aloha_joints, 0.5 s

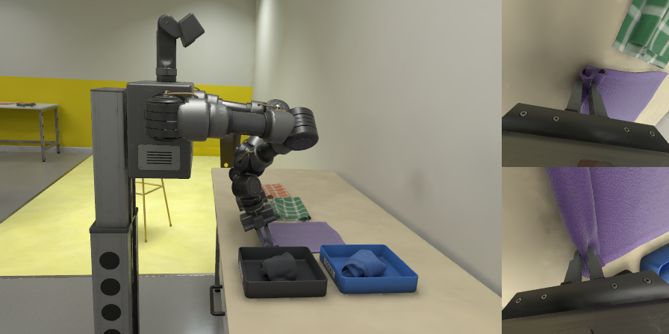R joints 89 -8 -131 122 -70 -39 -47, 386 -71 841, 38 -1 -93, 93 -1 38, 13. L joints 88 2 -133 128 -69 -45 126, 389 128 841, 38 -1 -93, 93 -1 38, 14. Torso joints 781. Base. Camera 159 -1328 1385, 12 97 -22, 99 -12 5
[1.543, 0.031, -2.315, 2.233, -1.208, -0.786, 2.205, 0.12, 1.554, -0.142, -2.283, 2.131, -1.227, -0.672, -0.829, 0.12, 0.781, 0.000, 0.000, 0.000]

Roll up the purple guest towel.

[1.566, 0.108, -2.249, 2.219, -1.137, -0.631, 2.050, 0.04, 1.573, -0.061, -2.218, 2.120, -1.152, -0.539, -0.981, 0.04, 0.780, 0.000, 0.000, 0.000]
